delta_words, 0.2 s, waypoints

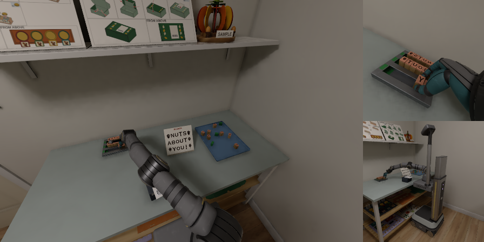R -403 638 558, -41 91 -11, -33 -3 95, 11, tips 12 23 104, 13 55 105, 6 38 53. Base. Camera 676, 0 61 79, 100 0 0

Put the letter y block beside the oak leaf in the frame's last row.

R right 2 down 5 close 11t500509498i501492498m500500500 B500500500
